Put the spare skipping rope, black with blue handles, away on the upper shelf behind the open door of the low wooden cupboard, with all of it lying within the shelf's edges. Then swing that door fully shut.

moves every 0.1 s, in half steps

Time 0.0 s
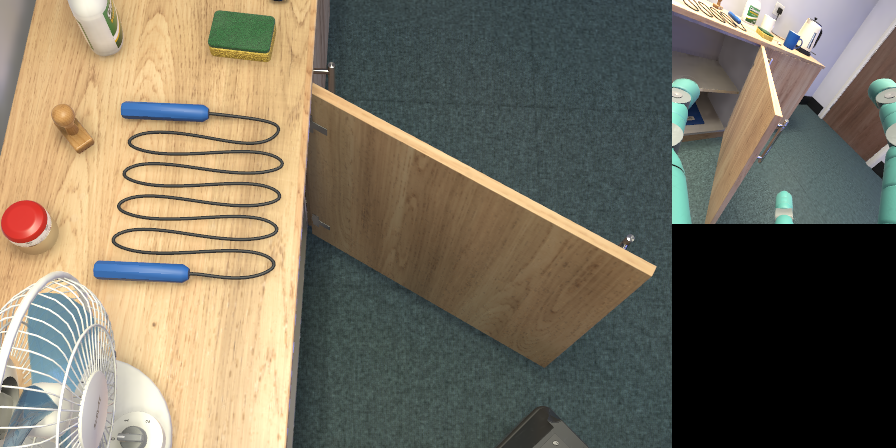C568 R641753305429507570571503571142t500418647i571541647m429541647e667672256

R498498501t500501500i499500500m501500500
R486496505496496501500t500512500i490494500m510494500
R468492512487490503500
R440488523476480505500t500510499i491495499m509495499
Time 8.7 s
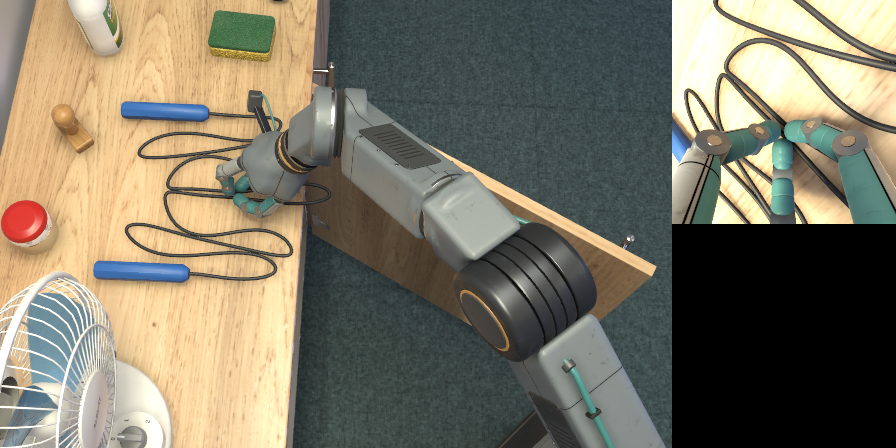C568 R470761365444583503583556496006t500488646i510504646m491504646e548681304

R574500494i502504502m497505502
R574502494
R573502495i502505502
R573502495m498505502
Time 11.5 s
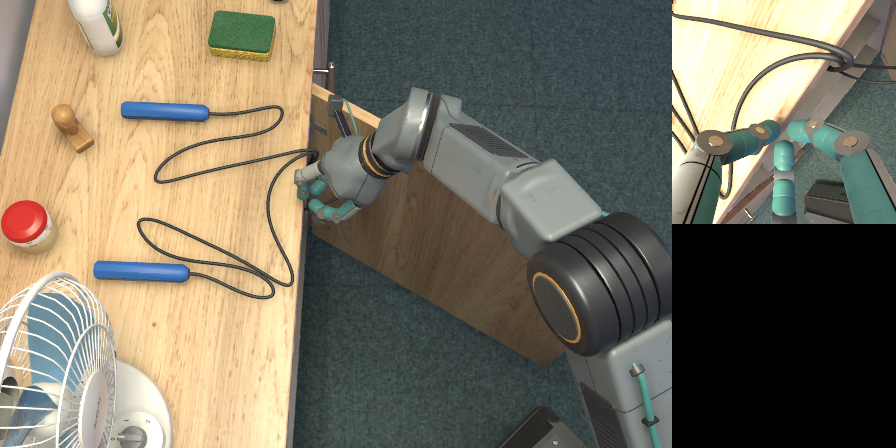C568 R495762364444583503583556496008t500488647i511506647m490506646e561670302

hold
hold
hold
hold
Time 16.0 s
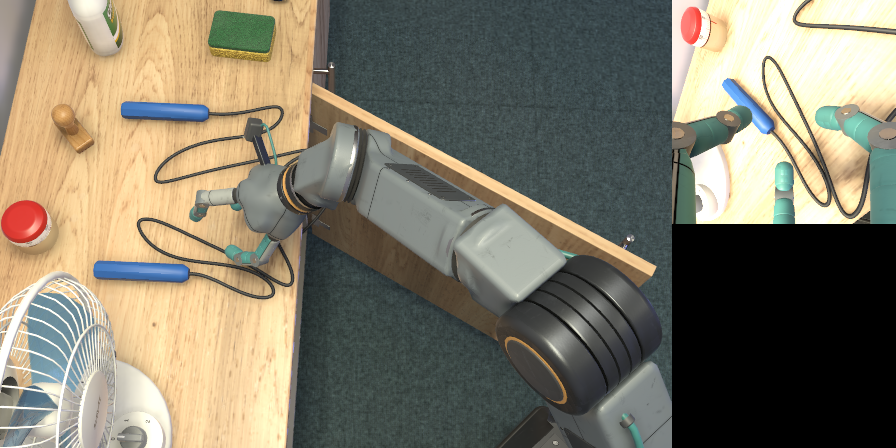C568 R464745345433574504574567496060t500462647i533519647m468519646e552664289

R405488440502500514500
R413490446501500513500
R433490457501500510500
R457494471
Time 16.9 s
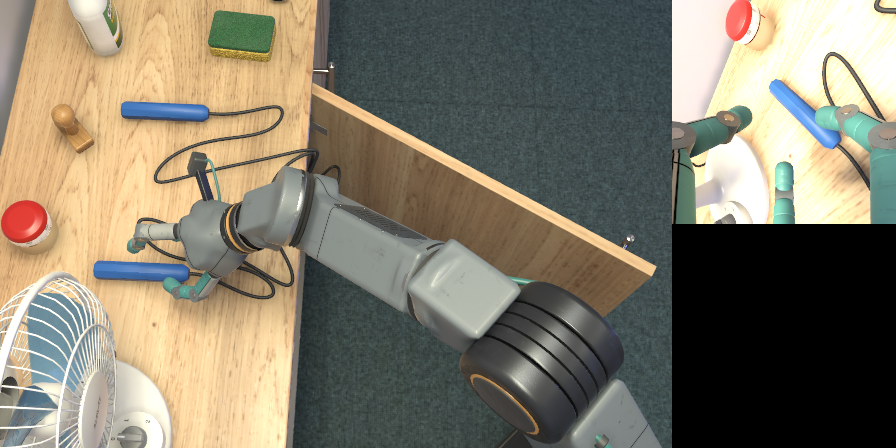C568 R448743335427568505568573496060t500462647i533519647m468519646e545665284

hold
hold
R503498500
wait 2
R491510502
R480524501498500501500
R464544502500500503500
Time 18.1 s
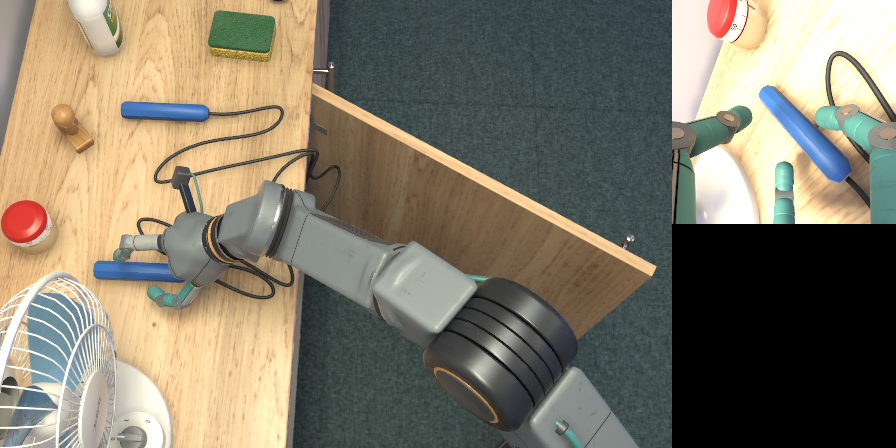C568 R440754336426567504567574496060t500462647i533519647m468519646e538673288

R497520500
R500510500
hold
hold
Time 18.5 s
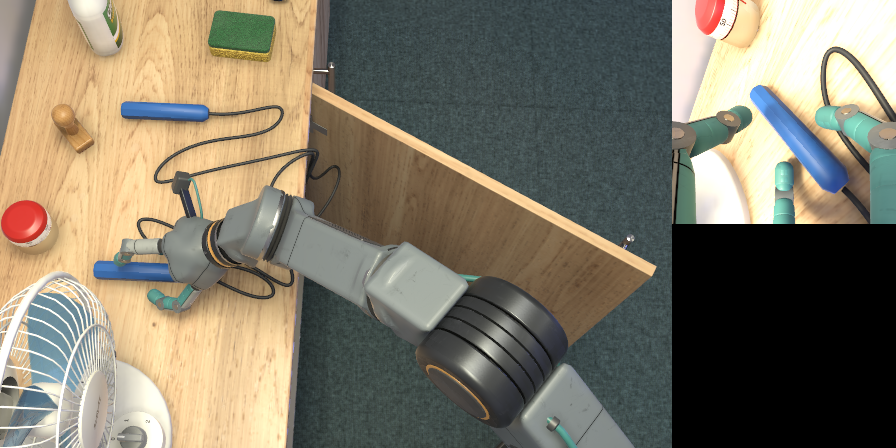C568 R440757336426567504567574496060t500462647i533519647m468519646e537675288

hold
Ri492495500m509494500
Ri493496502m507496502
Ri493496502m507496502
Ri493496502m507496502
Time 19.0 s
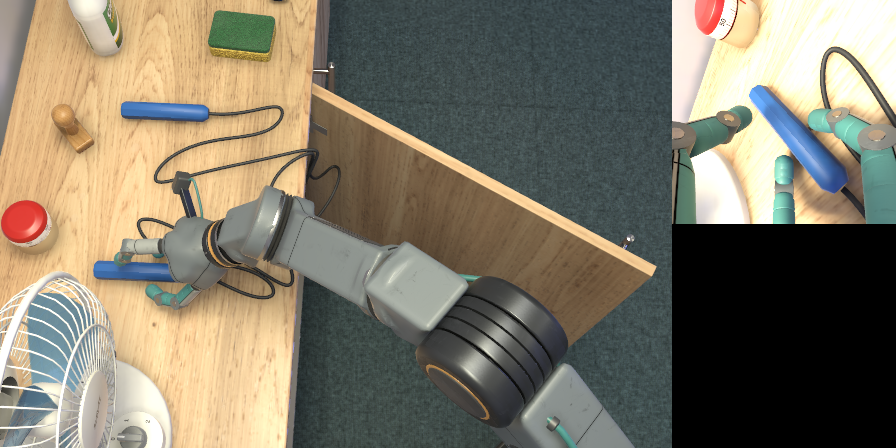C568 R440757336426567504567574496050t500462647i527515648m474515648e537675288

Ri491495500m508495500
Ri490494499m510494499
Ri489494498m511494498
Ri489494498m511494498
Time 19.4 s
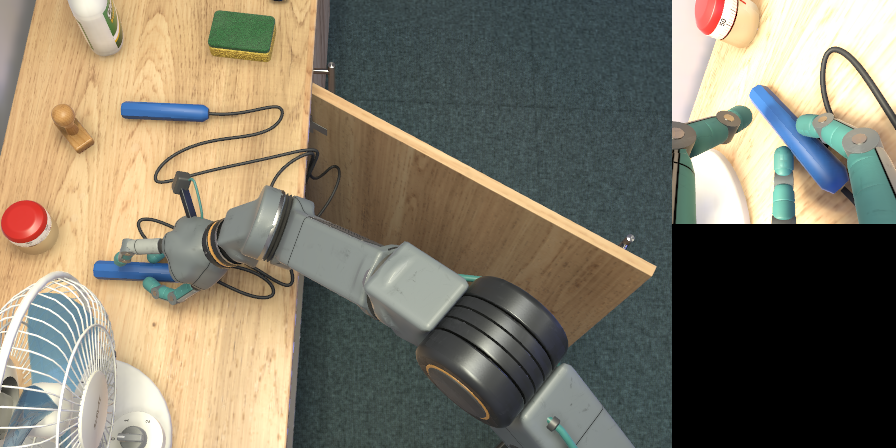C568 R440757336426567504567574496035t500462647i517509648m483509648e537675288

Ri489494497m511494497
Ri487494495m512495496
Ri486496494m513496495
Ri487498495m513498495
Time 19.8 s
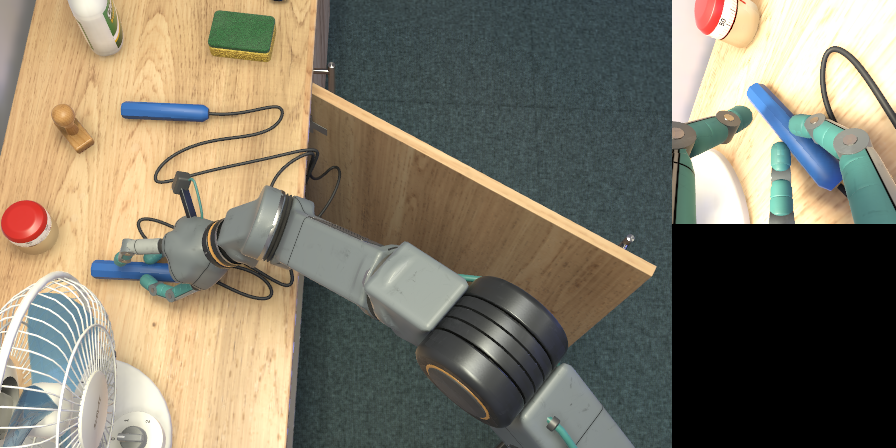C568 R440757336426567504567574496030t500462647i515505648m485505649e537675288

hold
Ri491498497m510498497
Ri497499499m503499499
Rt500499500i501500500m499501500
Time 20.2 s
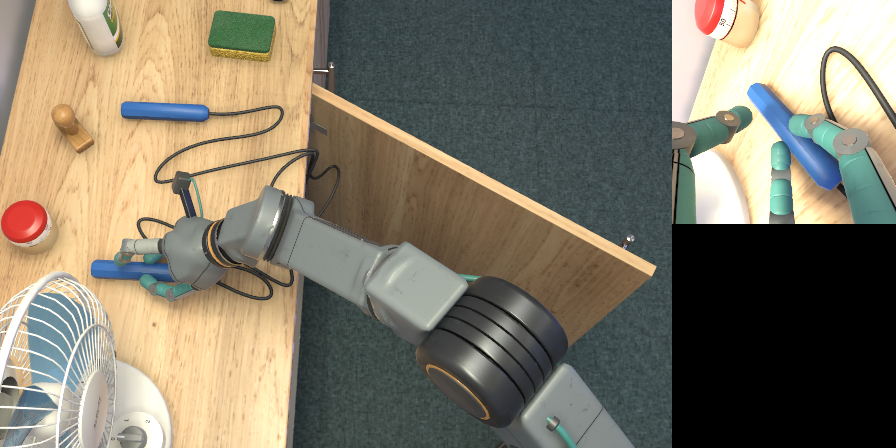C568 R440757336426567504567574496030t500462647i515505649m485505649e537675288

Rt500498500i502501500m497502500
Rt500501500
Rt500505500m498501500
Rt500508500i507506499m493505499
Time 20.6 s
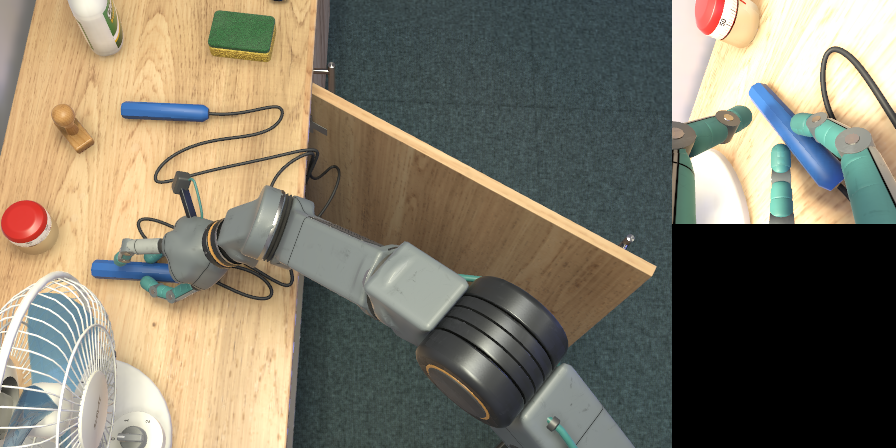C568 R440757336426567504567574496033t500463647i517506649m483507649e537675288

R502502499t500509500i509508498m492507498
R502506499t500507500i507507498m494506498
R502510499i503504499
R500508500t500502500m500502500
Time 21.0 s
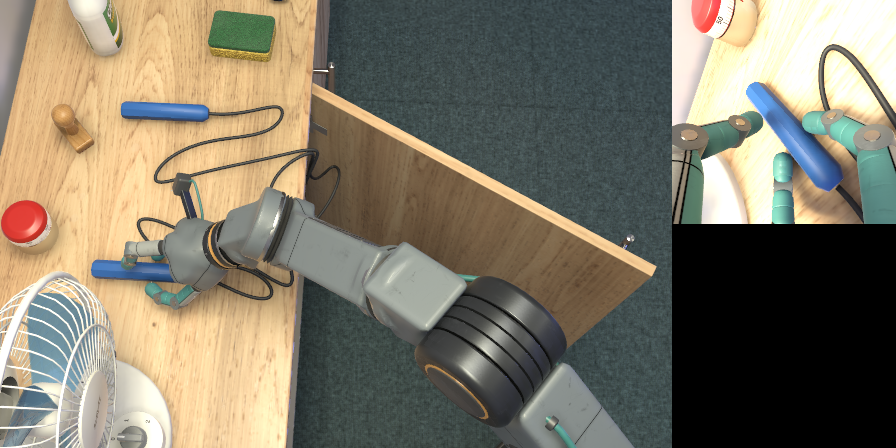C568 R440758336426567504567574496039t500472647i524513647m476513647e537675289

Rm500501500
hold
R503498500
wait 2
Ri491495500m509495500
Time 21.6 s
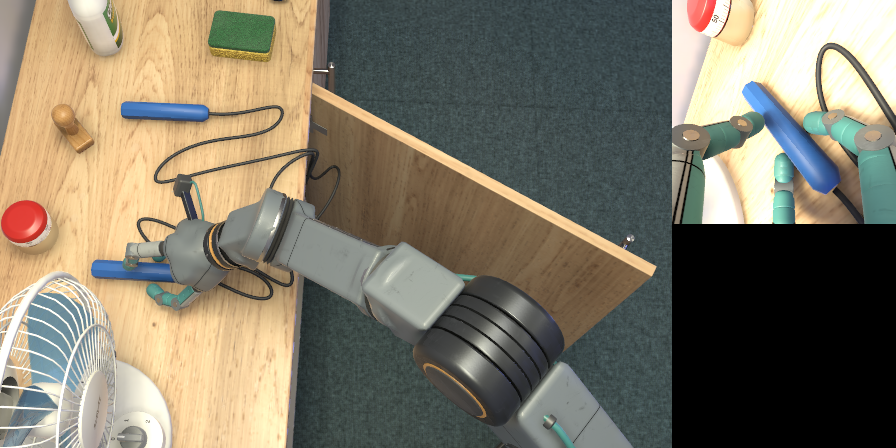C568 R440759336426567504567574496038t500473647i523513647m476514647e536676289

Ri493496502m507496502
Ri493496501m508496501
Ri491495499m509495499
Ri489495498m511495498
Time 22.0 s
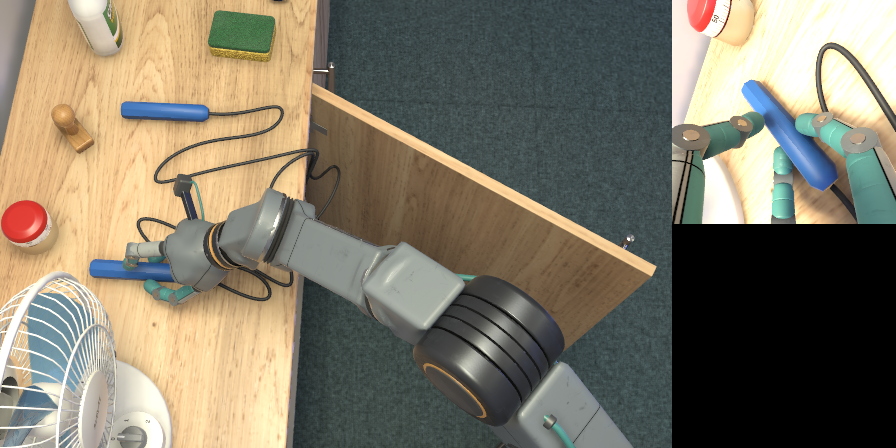C568 R440759336426567504567574496029t500473647i518509649m482509649e536676289

Ri488496497m512495497
Rm511497497
hold
Rm511499496
hold
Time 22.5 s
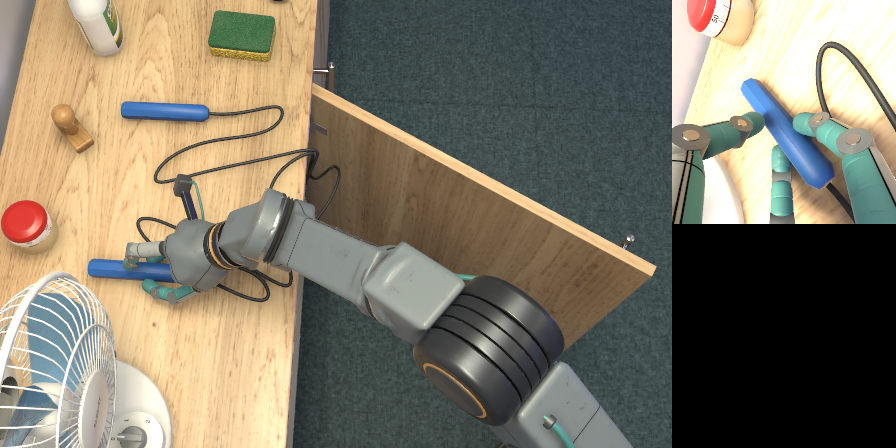C568 R440759336426567504567574496028t500473647i518507650m482507650e536676289

hold
R504492499
R510484499
R520468499
R533454498
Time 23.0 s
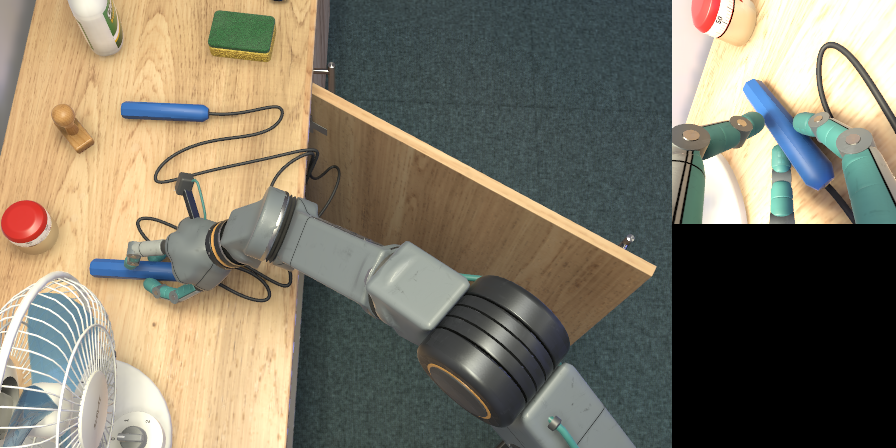C568 R441757336426567504567574496028t500473647i518507650m482507650e538674288

R551446498
R571444496501502502500
R593452494501504502500
R608462493500504503500
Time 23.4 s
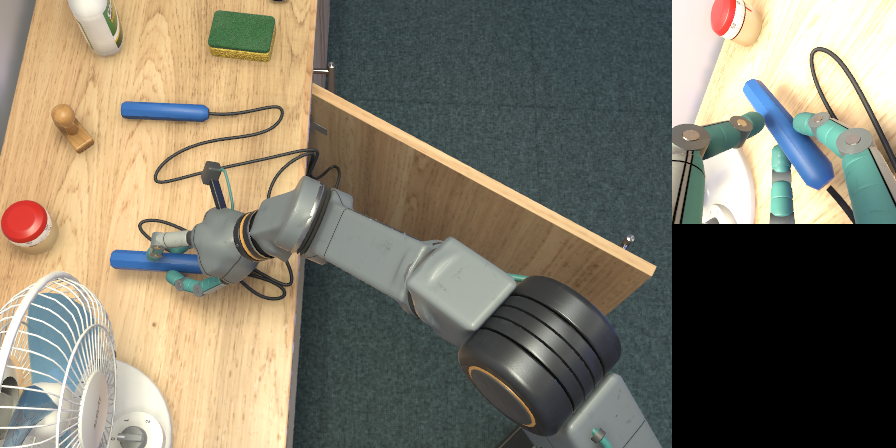C568 R452748335426566506566575495028t500473647i518507650m482507650e546665285

R618470493500506503500
R623474491500506503500
R625474492501506502500
R625476492500506500500
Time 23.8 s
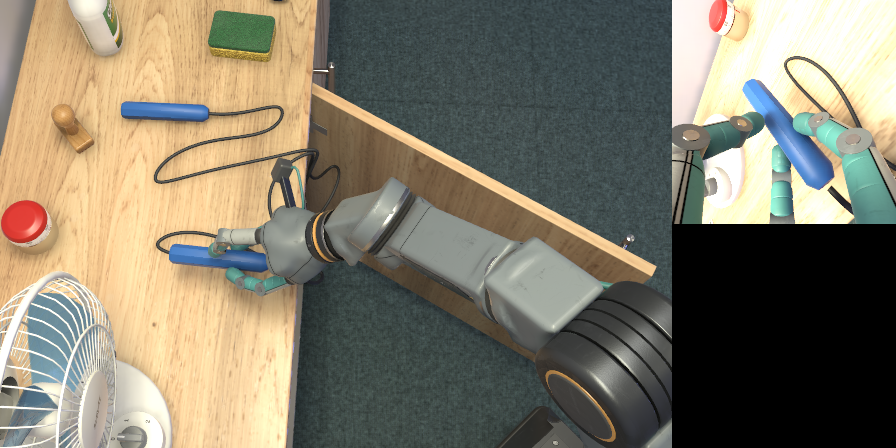C568 R473743334424565508565576493028t500473647i518507650m482507650e560655280

R625480492498506501500
R626484489500508503500
R627490490500508503500
R627496490500508503500
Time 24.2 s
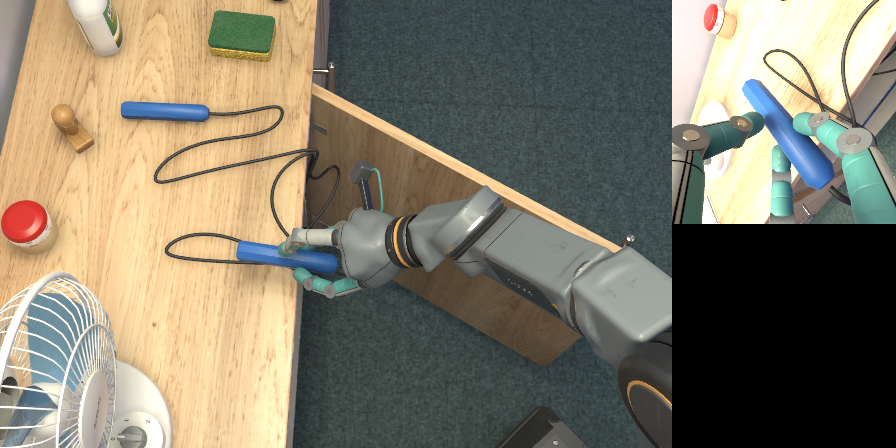C568 R496740333424564512563577490028t500473647i518507650m482507650e573648275

R625502492500510503500
R625504492500510503500
R627506490501510504500
R625506492501508504500
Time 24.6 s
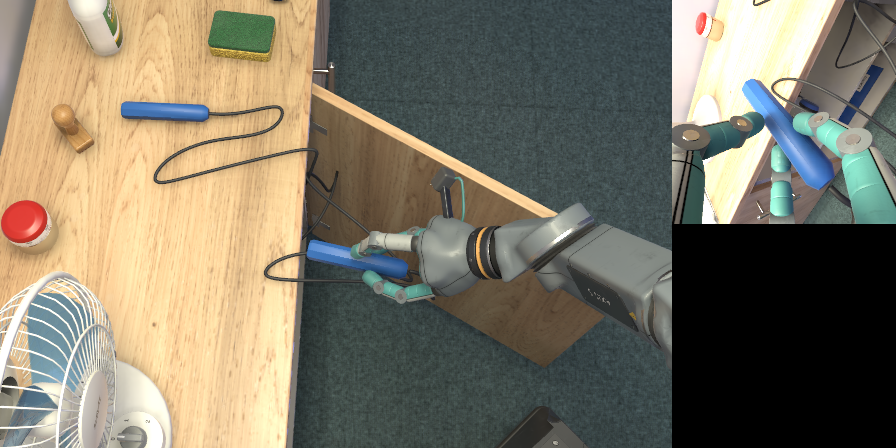C568 R518741332423562517560579487028t500473647i518507650m482507650e583644271

R625506492500510503500
R623504491500510503500
R614504491501508502500
R598504491501506502500
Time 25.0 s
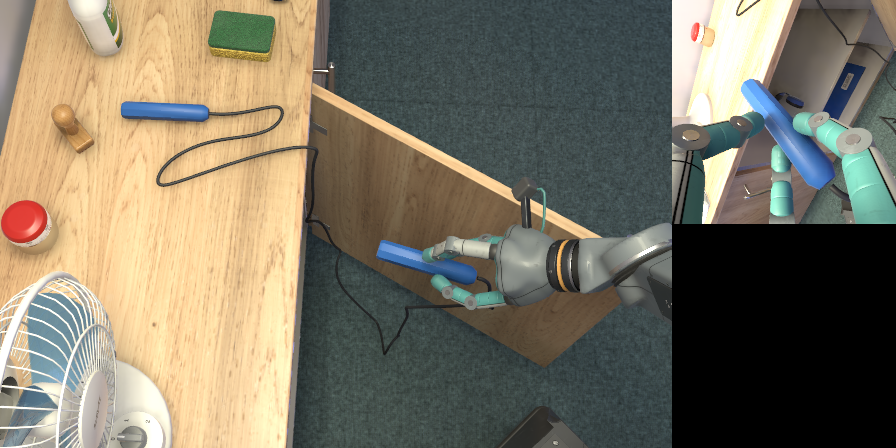C568 R539742331423559522557580484028t500473647i518507650m482507650e592643268

R570504495
R546502497498504501500
hold
hold
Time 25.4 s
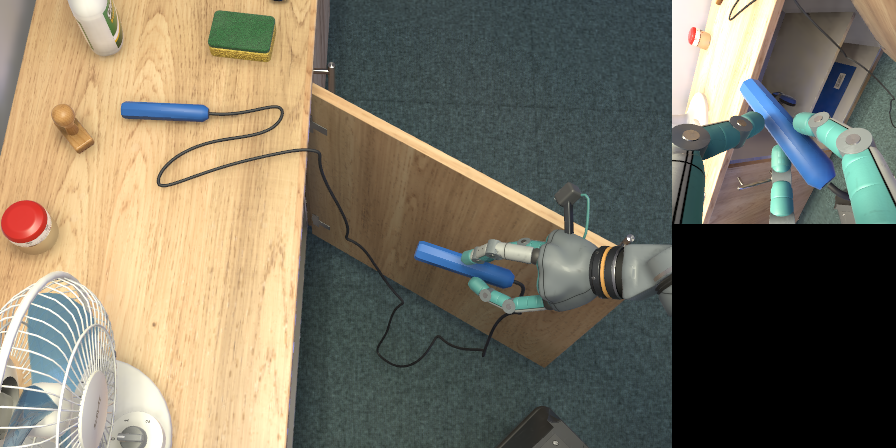C568 R549742330423559524556581483028t500473647i518507650m482507650e596643268

hold
hold
hold
hold
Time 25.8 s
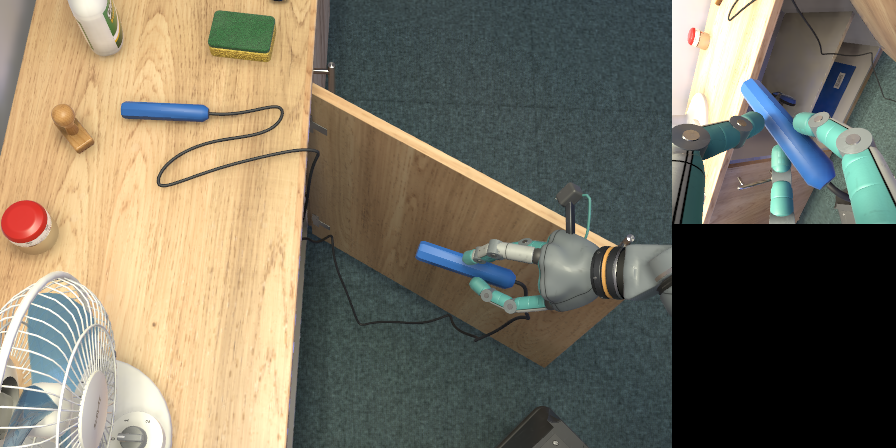C568 R549742330423559524556581482028t500473647i518507650m482507650e596643268

hold
R498500501
hold
hold
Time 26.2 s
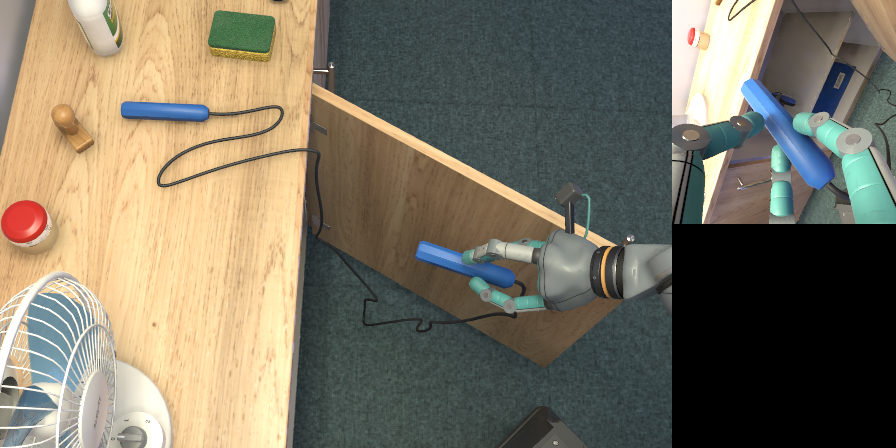C568 R549742330423559524556581482028t500473647i518507650m482507650e596643268

hold
hold
hold
hold
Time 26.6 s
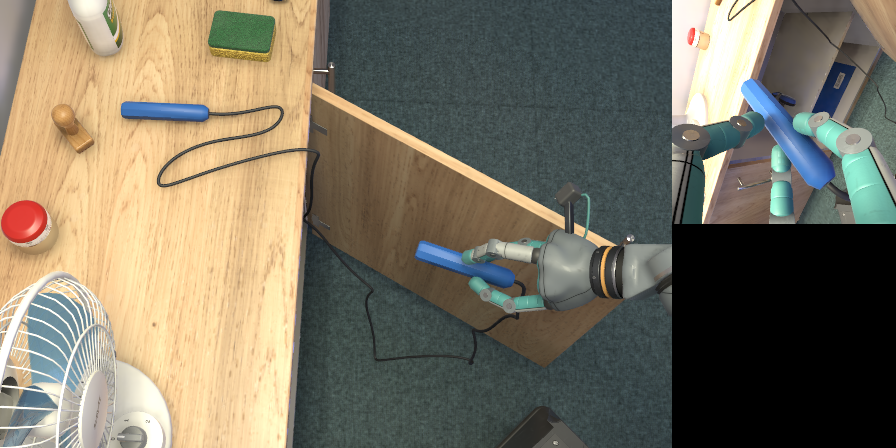C568 R549742330423559524556581482028t500473647i518507650m482507650e596643268

hold
hold
hold
hold
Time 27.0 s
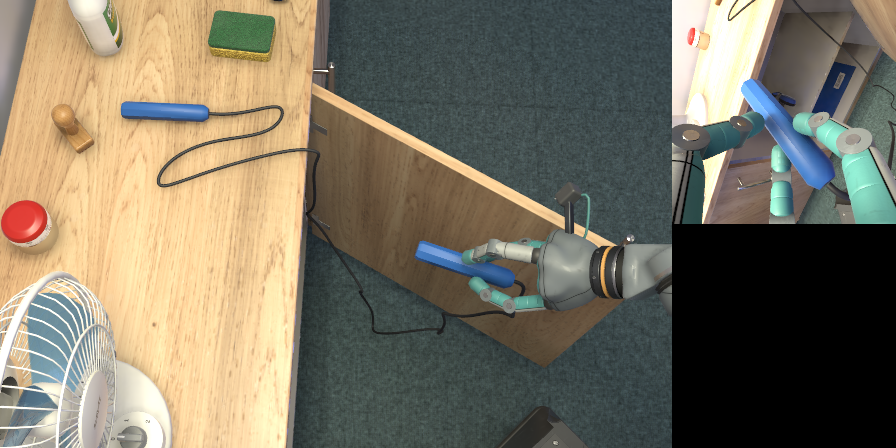C568 R549742330423559524556581482028t500473647i518507650m482507650e596643268

hold
hold
hold
hold
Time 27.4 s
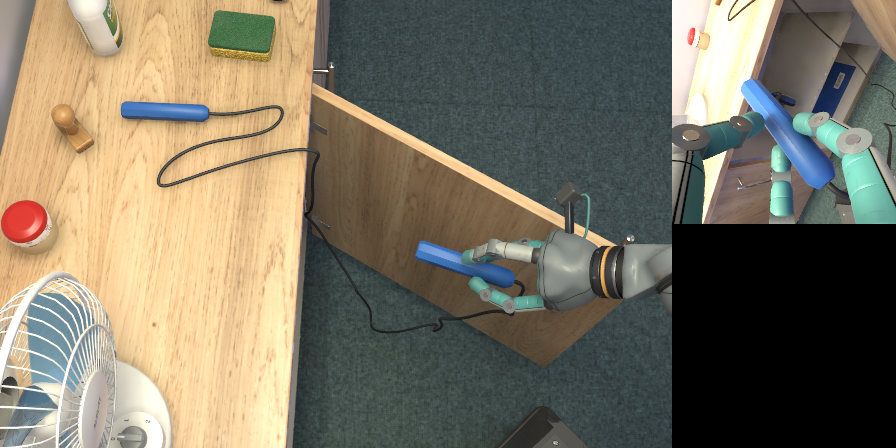C568 R549742330423559524556581482028t500473647i518507650m482507650e596643268

hold
hold
hold
hold
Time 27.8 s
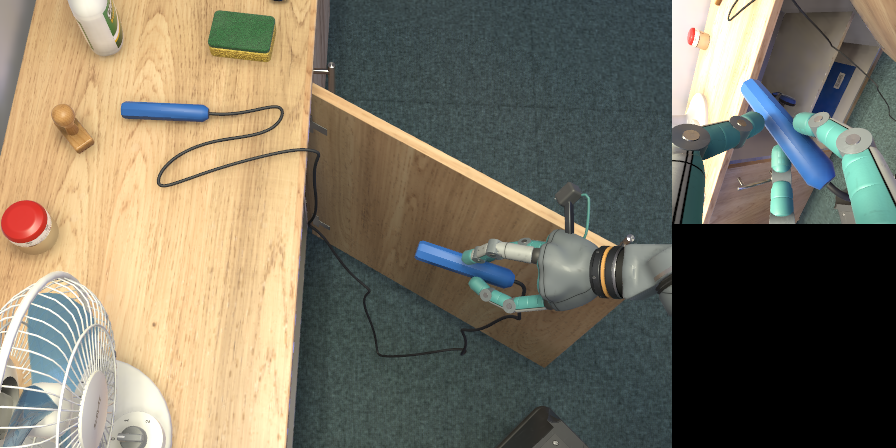C568 R549742330423559524556581482028t500473647i518507650m482507650e596643268

hold
hold
hold
hold
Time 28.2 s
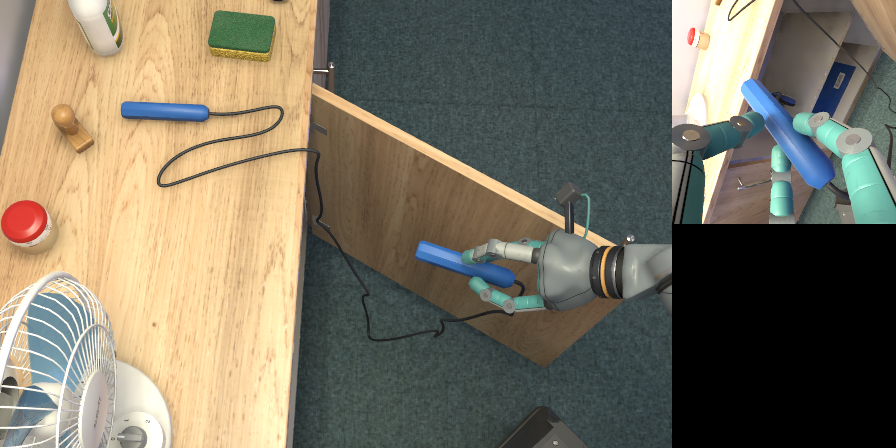C568 R549742330423559524556581482028t500473647i518507650m482507650e596643268

hold
hold
hold
hold
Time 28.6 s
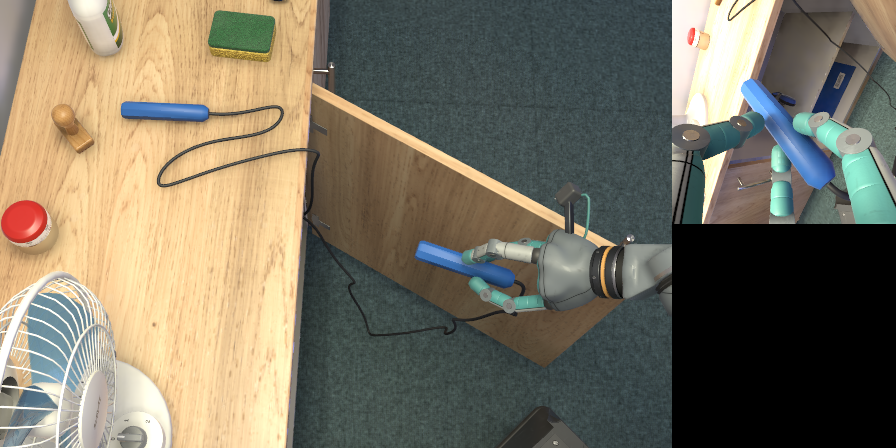C568 R549742330423559524556581482028t500473647i518507650m482507650e596643268

hold
hold
hold
hold
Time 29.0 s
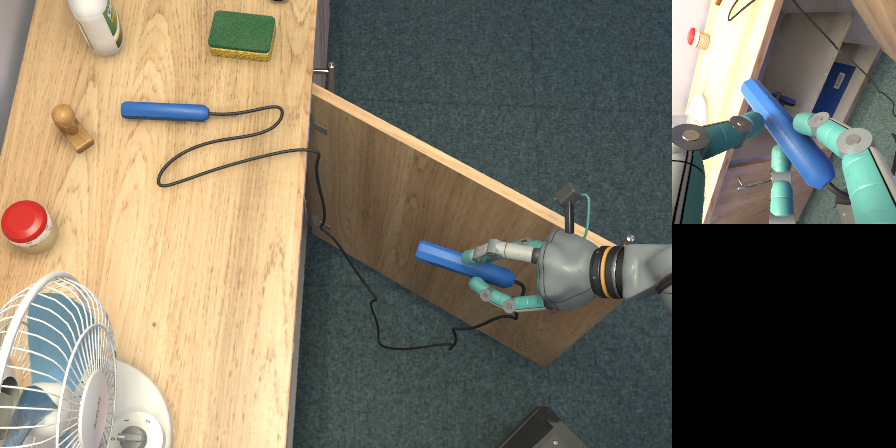C568 R549742330423559524556581482028t500473647i518507650m482507650e596643268

hold
hold
hold
R500500500
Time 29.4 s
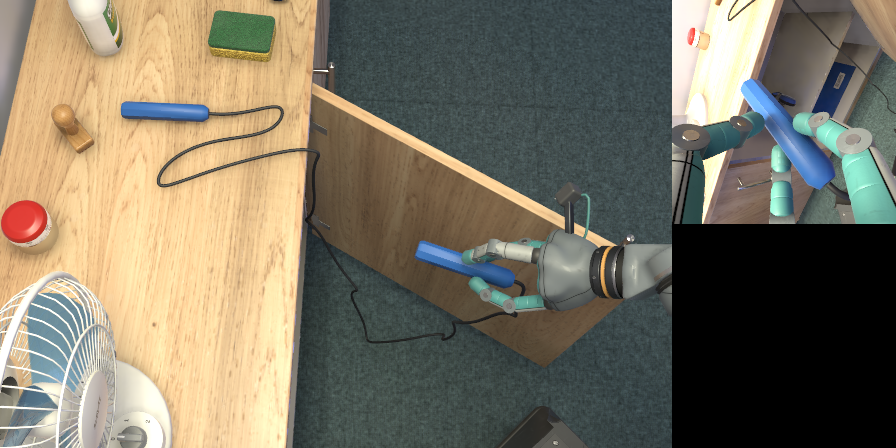C568 R549742330423559524556581482028t500473647i518507650m482507650e596643268

R500508500e500510497
R500520500e500522497
R500534500e500536497
R500546500e500546500
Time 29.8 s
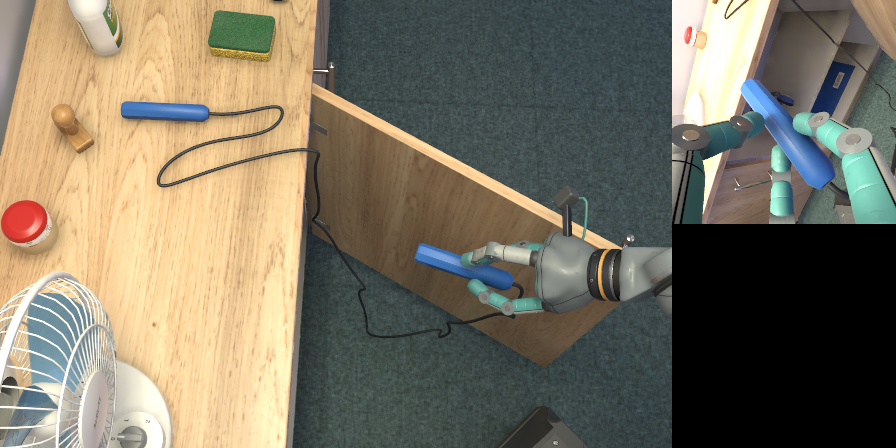C568 R549746330423559524556581482028t500473647i518507650m482507650e596646268

R500556500e500552506
R500564500e502556511
R500560500e501554507
R500554500e501552502
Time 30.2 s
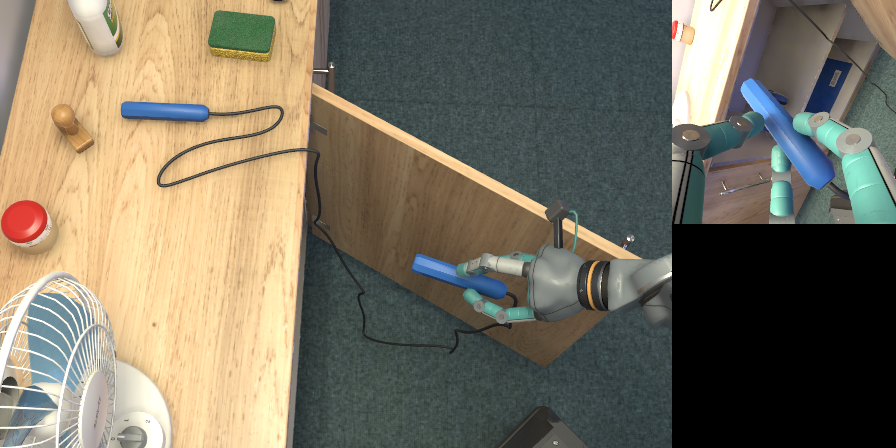C568 R549757330423559524556581482028t500473647i518507650m482507650e596655270

R500550500e500550497
R500550500e500552497
R500550500e500552497
R500552500e500552500
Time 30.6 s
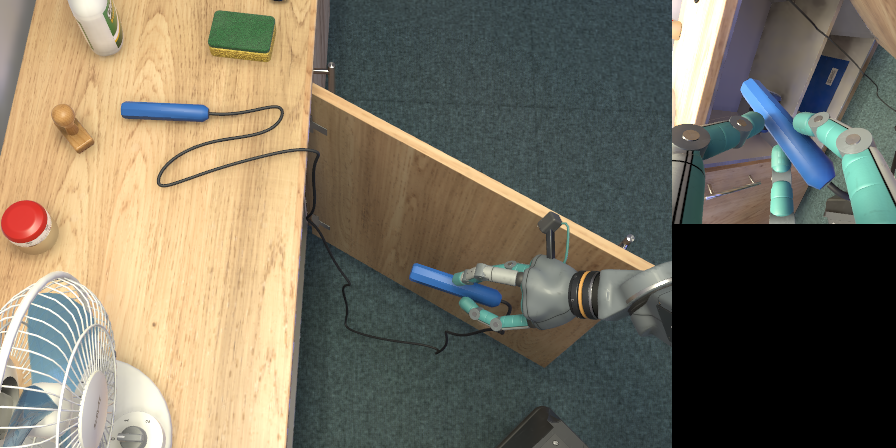C568 R549766330423559524556581482028t500473647i518507650m482507650e596665270

R500552500e500552500
R500552500e500552500
R500550500e500552497
R500552500e500552500
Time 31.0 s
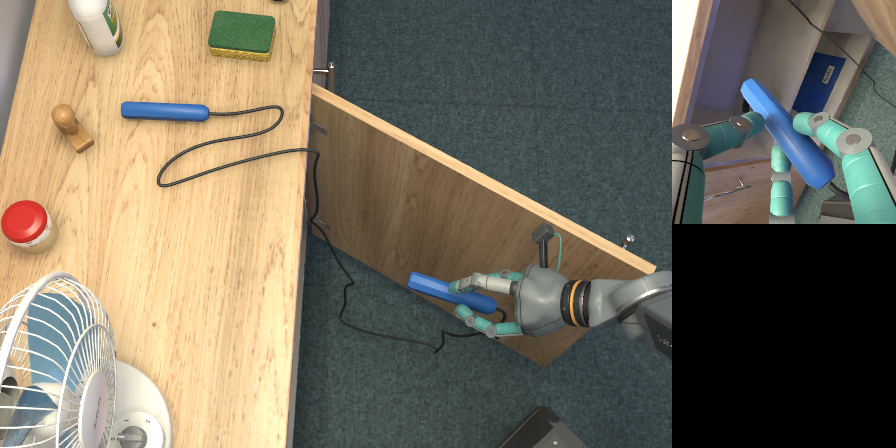C568 R549774330423559524556581482028t500473647i518507650m482507650e596674270

R500550500e500550497
R500548500e500550497
R500548500e500550497
R500548500e500550497
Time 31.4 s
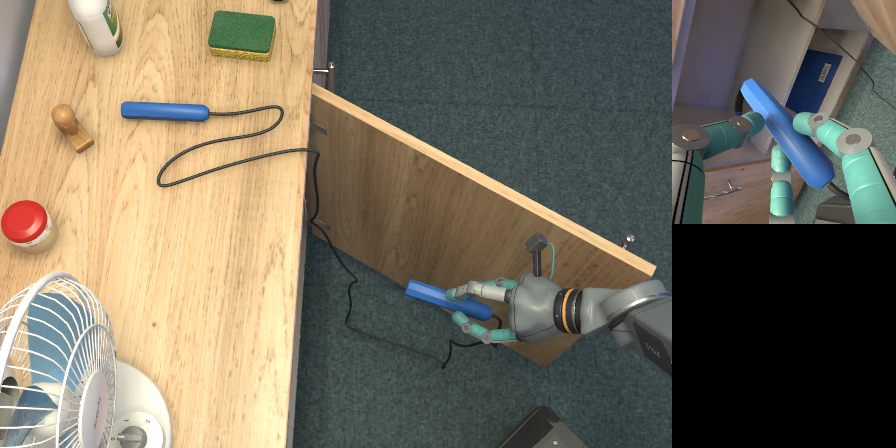C568 R549784330423559524556581482028t500473647i518507650m482507650e596683270

R500546500e499550496
R502540499e499548490
R502528499e501538489
R500516500
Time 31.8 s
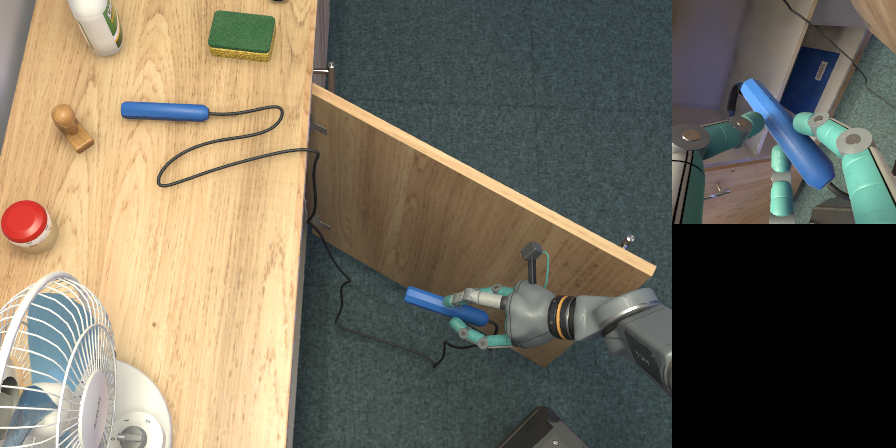C568 R549792330423559524556581482028t500473647i518507650m482507650e596692268

hold
hold
hold
hold
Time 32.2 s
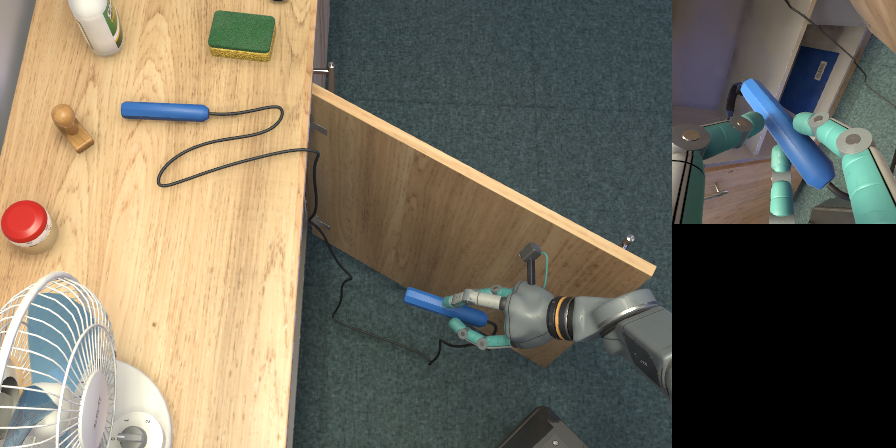C568 R549792330423559524556581482028t500473647i518507650m482507650e596692268

hold
hold
hold
hold
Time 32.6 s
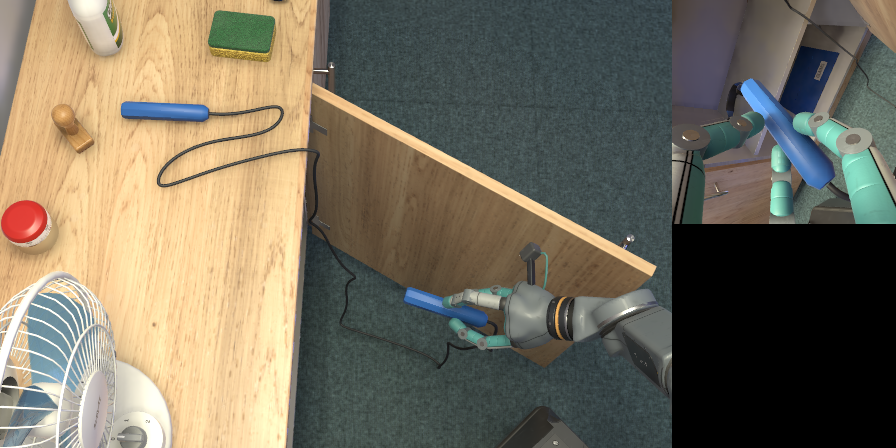C568 R549792330423559524556581482028t500473647i518507650m482507650e596692268

hold
hold
hold
hold
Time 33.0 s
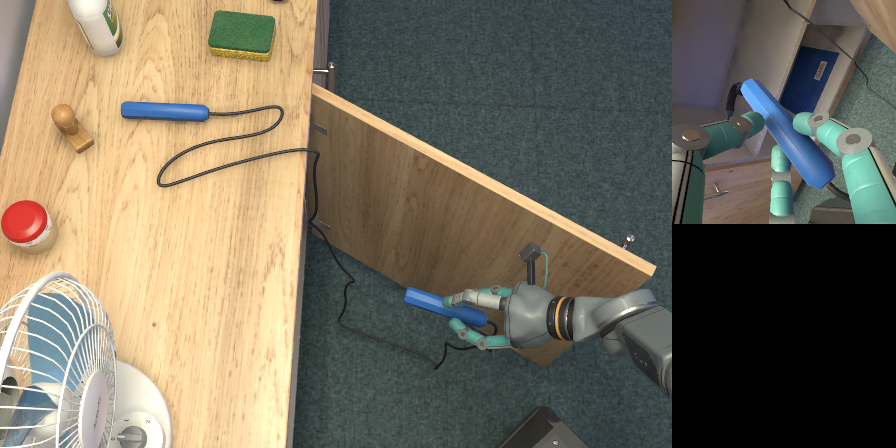C568 R549792330423559524556581482028t500473647i518507650m482507650e596692268

hold
hold
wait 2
R490500501
R476502505501498502500
